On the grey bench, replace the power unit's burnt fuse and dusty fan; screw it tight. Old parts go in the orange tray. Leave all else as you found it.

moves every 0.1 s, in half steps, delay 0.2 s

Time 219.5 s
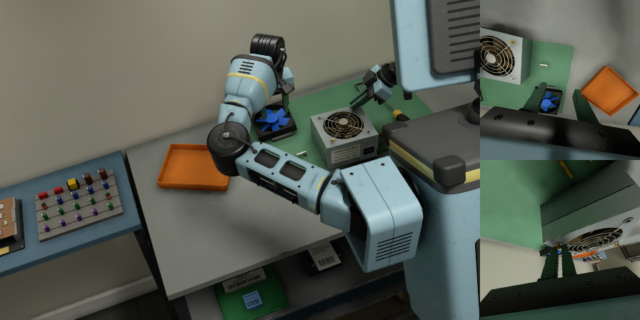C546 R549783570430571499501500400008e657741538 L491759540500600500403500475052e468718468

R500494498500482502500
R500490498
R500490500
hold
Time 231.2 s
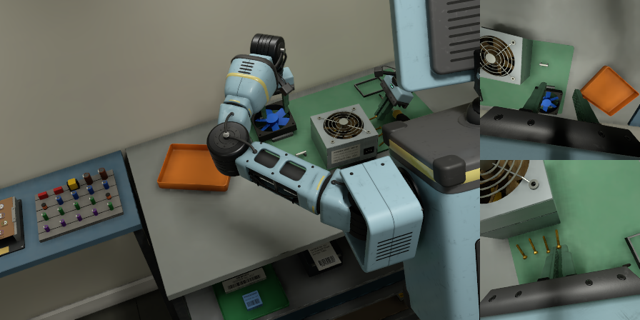C546 R570804576451587490481500598008e657734539 L491759540500600500403500475052e468718468

R498514500
R498504500
hold
hold
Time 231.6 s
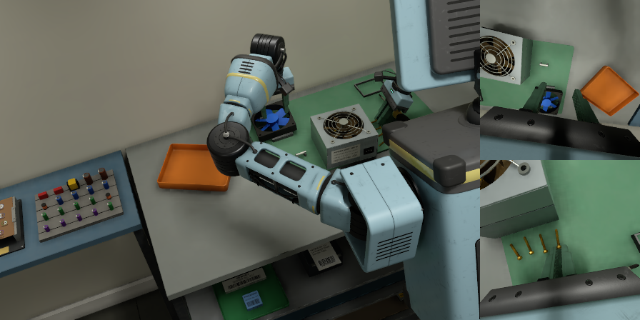C546 R570808576451587491481500598008e657737538 L491759540500600500403500475052e468718468

hold
R500502500500500500509
hold
hold
hold
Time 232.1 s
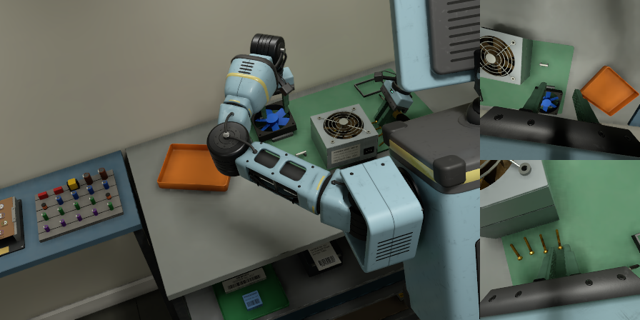C546 R570808576451587491481500598017e656737538 L491759540500600500403500475052e468718468

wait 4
R500470502 L527510508500500500490
R500436500500498500500e513458508 L558522516
R500408498504492503500e521442507 L586532522
R503404492511480506500 L602538525
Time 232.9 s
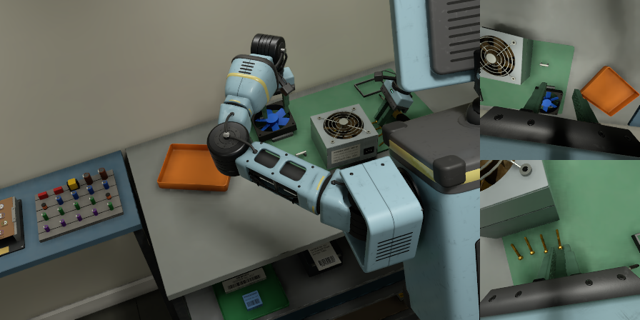C546 R570806576451587490481500598017e657736539 L493760541500600500403500475043e468718469

R503424480526452514500 L607538527
R507458467542422520500 L607540527e554510558
R507478463551410523500 L607540527
R505484462555408526497e544518492 L605538527500500500500
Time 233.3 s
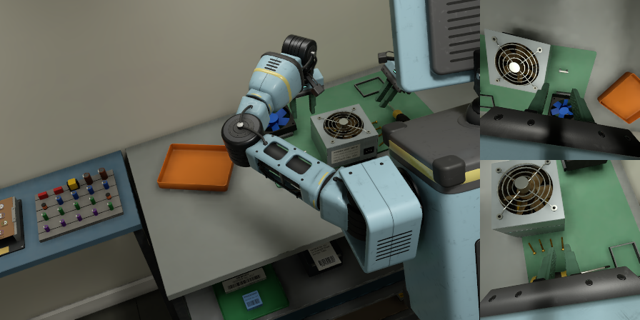C546 R570787574448585490464489593017e663726540 L513767546500600500403500475042e476722480

R505486462557410528500e540520491 L586532522
R505486462559412529500e540524490 L562522517
R506488460563414529500e540526490 L533514509
R505486462564416531500e538526487 L510504501
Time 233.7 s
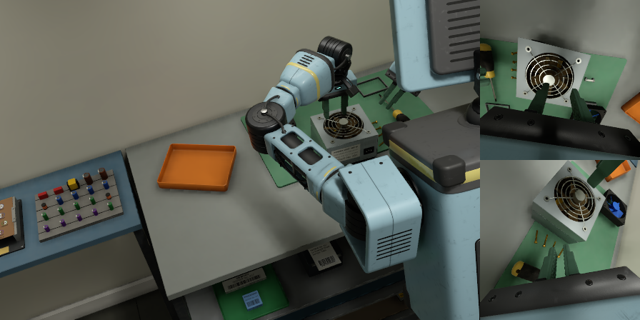C546 R572782565440579487422445529014e674731538 L537776552499600500403499475042e491725492

R505486462564420531500e534526487
R505486462566420532500e532524486
R507488463568422532500 L500502500
R507486463572424534500
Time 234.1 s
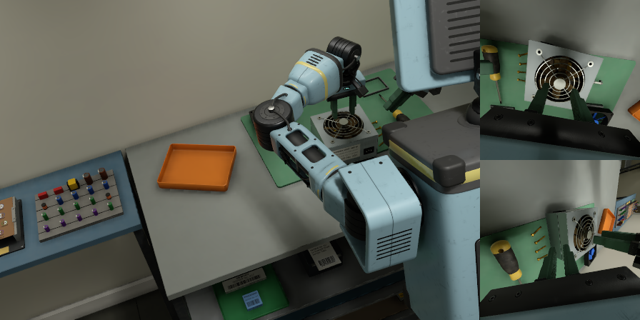C546 R573779558432572484437433461014e681735536 L539777553499600500403499475042e492725492

R507486463574428535500
R505486462574430533500e527522484
R505486468565442529500e522516487
R503490476551456523500e516514488
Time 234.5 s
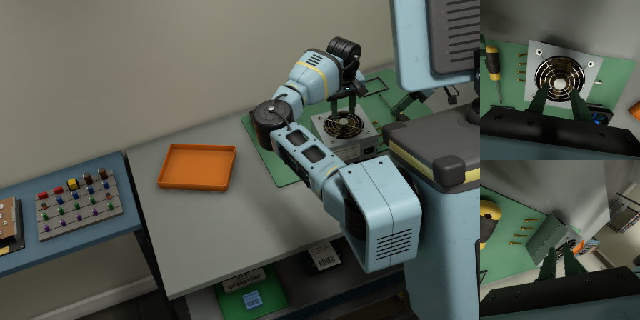C546 R575776549425563481496468405014e689743531 L539777553500600500403500475042e492725492

R502496488528476514500
R501498496509492505500
hold
hold
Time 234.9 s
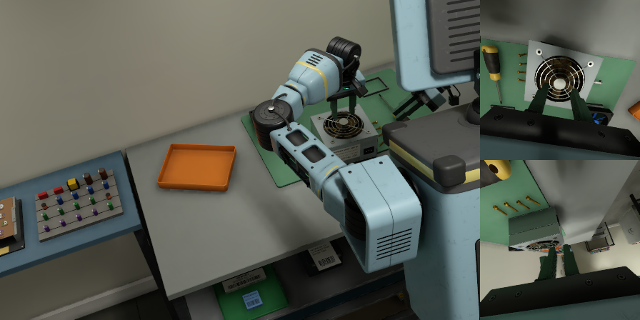C546 R576774544422559480525500403014e691745530 L539777553500600500403500475042e492725492

L500518500
L502536500498498500500
L500538500
L500530500
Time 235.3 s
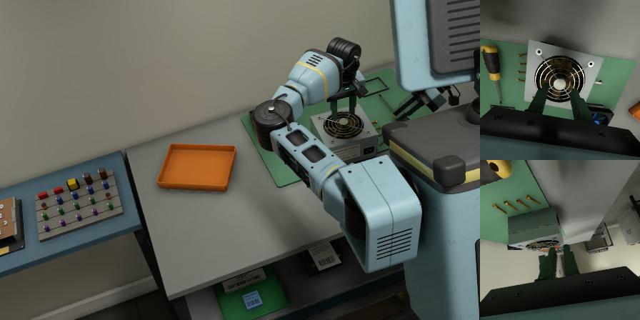C546 R576774544421559480525500403014e691745529 L539780553500600500403500475042e493727492

hold
L500504500
L500500500
L500502500500500500479
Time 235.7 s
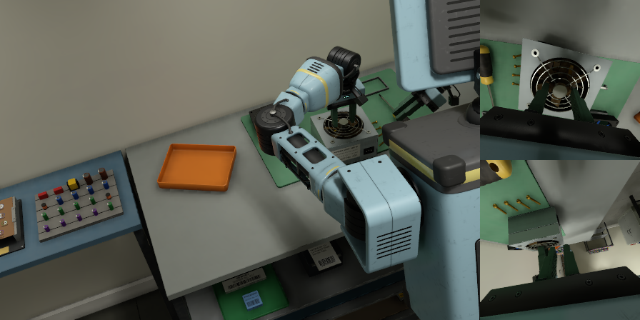C546 R576774544422559480525500403014e691745529 L539785553500600499403499474042e493729492

hold
hold
hold
hold
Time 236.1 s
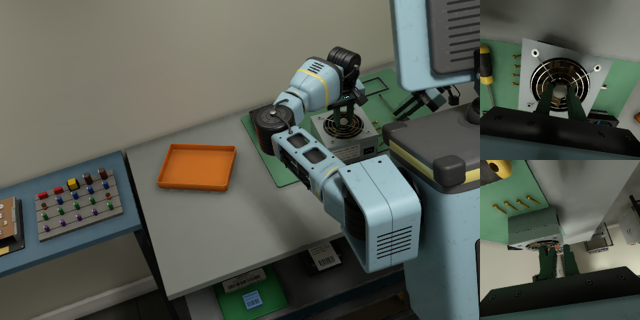C546 R576774544422559480525500403014e691745529 L539785553500600499403499474026e493729492

L500500500500500500492
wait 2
L495474495
L484452488
L456454468
L431476444500498500500
L413490433500496500500
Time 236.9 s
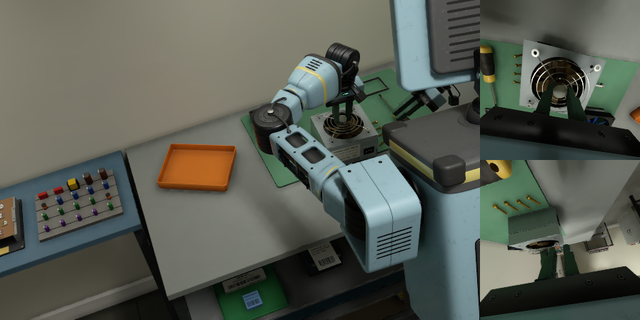C546 R576774544422559480525500403014e691745530 L538780552500600500403499474026e491726491

L407498428500496500500
L405506428500496500500
L405512428
L407522428498496500500
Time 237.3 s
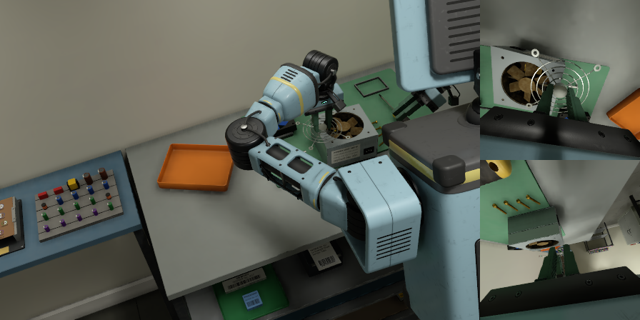C546 R575774544422559480525500403014e691745529 L521777538500600500404500472026e474726477

L409532430
L413544433500498500500
L414552435500496500500
L414556435
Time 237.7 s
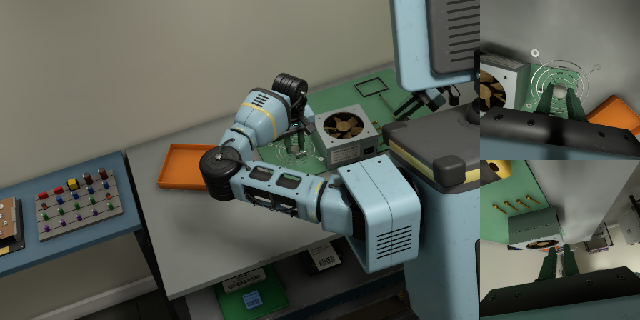C546 R576774544421559480525500403014e691745529 L500782522500600500405500470026e461728456

L418556436500498500500
L420556436500498502500
L426554441500496502500
L443546458
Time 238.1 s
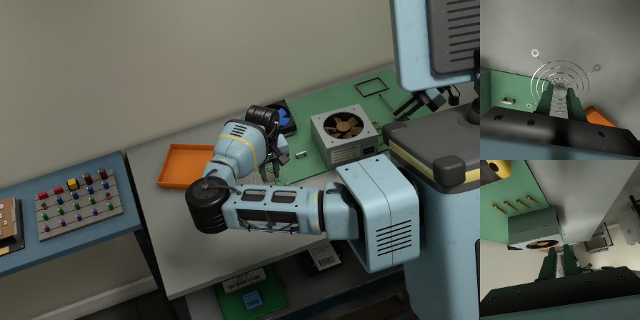C546 R576774544422559480525500403014e691745529 L479795506500600500405500468026e454730432

L465538475
L484530488
L493524495
L496524497e499498504
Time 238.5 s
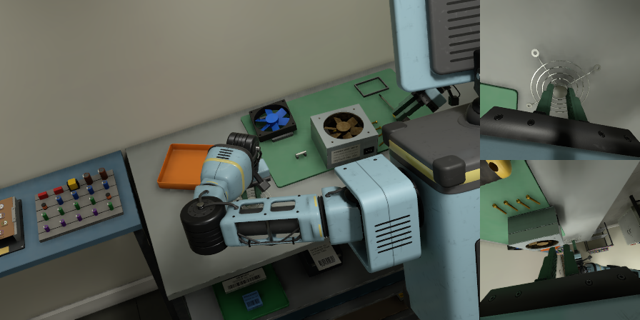C546 R576774544422559480525500403014e691745529 L469805498500600500406500466026e454731425

L500524498
L500512502
hold
hold
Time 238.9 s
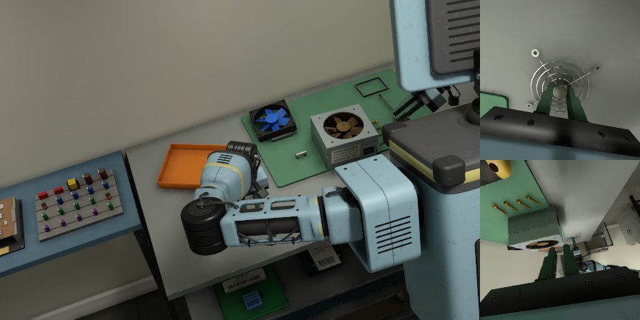C546 R576774544422559480525500403014e691745530 L468809497500600500406500466026e454731426

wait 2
L500504500500500500510
L500504500500500500508
hold
L500502500
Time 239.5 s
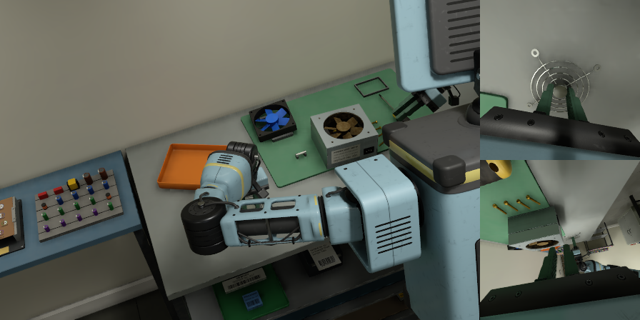C546 R576774544422559480525500403014e691745530 L468809497500600500406500466026e454731426

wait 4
L505474505
L514450512
L539444538
L566452562500504500500
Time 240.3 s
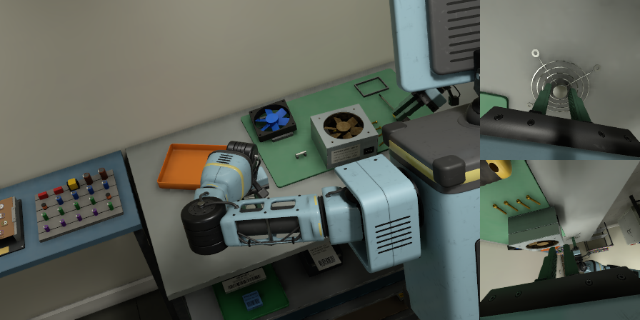C546 R576774544422559480525500403014e691745530 L469806498500600500406500466034e454730426

L582456578
L587462581500504500497
L589462583500504500500e530498603
L589462583500504500500e537492606
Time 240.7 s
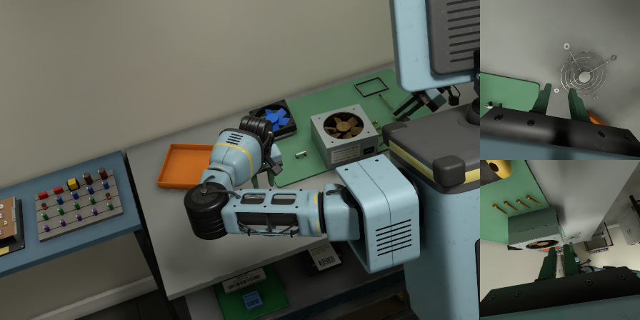C546 R576774544422559480525500403014e691745530 L481797510499600500405499468034e455731438

L589462583500506500500
L591464582
L591462586500504498500
L587470581500504498500
